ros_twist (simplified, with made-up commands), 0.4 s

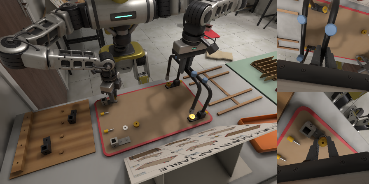R 301 -116 43, 0 0 -100, -85 52 0, 23. L 396 175 217, 0 0 -100, 6 -100 0, 13. Base. Camera 813 -124 591, -67 17 -72, 27 96 -2

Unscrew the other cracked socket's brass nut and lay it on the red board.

right_twist: {linear: {x: -0.001, y: 0.000, z: 0.005}, angular: {x: 0.00, y: 0.01, z: 0.04}}
right_gripper: {position: 0.000}
left_twist: {linear: {x: 0.000, y: 0.000, z: 0.000}, angular: {x: 0.00, y: 0.00, z: 0.00}}
left_gripper: {position: 0.000}
cmd_vel: {linear: {x: 0.000, y: 0.000}, angular: {z: 0.000}}
